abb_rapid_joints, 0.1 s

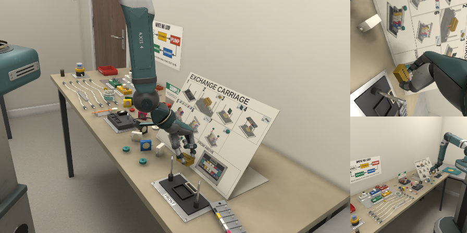R joints 74 64 110 -38 -47, 196 -515 69, -35 -37 -86, 79 -61 -6, 17, tips 15 24 124, 15 67 125, 7 44 65. Torso joints 836. Base. Camera -520 -528 541, 90 8 -42, 12 -99 7
MoveAbsJ [73.7,63.6,110.3,-37.7,-47.3], vmax, fine, tool0;
g_MoveTo 17.1;
Set_thumb [15.0,23.7,124.3];
Set_index [14.7,67.3,125.2];
Set_middle [6.8,44.2,65.1];
Set_torso [835.5];
Set_base [0.0,0.0,0.0];

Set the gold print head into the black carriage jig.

MoveAbsJ [79.2,63.2,110.2,-37.5,-46.6], vmax, fine, tool0;
g_MoveTo 2.2;
Set_thumb [16.0,36.7,121.4];
Set_index [16.9,54.3,122.0];
Set_middle [6.7,44.2,64.1];
